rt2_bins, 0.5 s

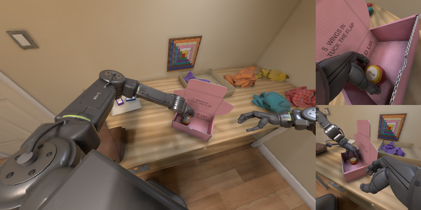R 541 -212 952, -46 44 -77, 69 72 0, 34, tips 13 16 104, 18 63 105, 3 63 105, -11 63 102, -23 65 92. L 541 47 844, 0 0 -100, -86 51 0, 73, tips 12 4 105, 20 -82 106, 5 -82 105, -8 -34 55, -18 -32 50. Base. Head 27 48. Camera 125 35 1388, 59 30 -74, 45 -89 0

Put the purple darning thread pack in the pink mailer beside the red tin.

0 128 128 128 128 128 128 148 128 128 128 128 128 128 128 128 128 128 128 128 128 128 128 122 169 177 127 119 120 23 128 128 128 128 128 128 128 128 128 128 128 128 128 128 128 128 128 128 128 128
